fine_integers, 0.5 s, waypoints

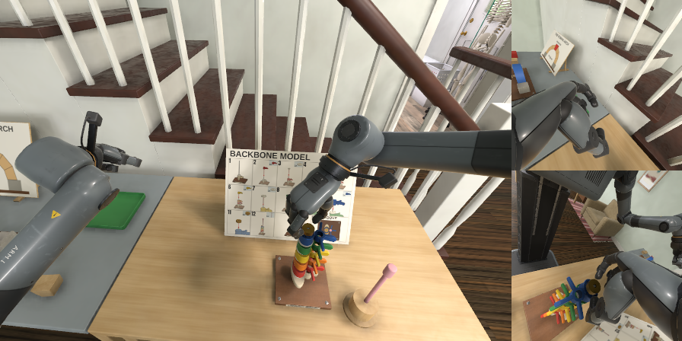R 447 -94 1008, 0 0 -100, -53 85 0, 20, tips 17 21 108, 26 72 109, 6 44 74, -13 41 66. L 583 353 1084, 66 -39 -64, -42 -90 11, 26, tips 17 -17 108, 27 -76 110, 6 -44 75, -13 -41 66. Base. Head 3 39. Camera 135 4 1423, 77 4 -63, 5 -100 0
44741,-9368,100840,-8719,30168,70,2035,1705,2077,10760,2622,7161,10912,560,4363,7438,-1316,4067,6609,58262,35335,108447,25613,-5040,11584,2609,1727,-1722,10795,2658,-7555,10959,560,-4406,7455,-1314,-4054,6623,0,0,0,511,6846

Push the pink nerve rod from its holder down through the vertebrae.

51093,-7380,106217,-10287,30029,-322,2039,1723,2125,10737,2631,7224,10918,560,4365,7450,-1328,4066,6621,58287,35383,108417,25610,-5036,11581,2654,1736,-1716,10796,2692,-7554,10955,560,-4408,7465,-1334,-4054,6591,1,0,2,507,6847
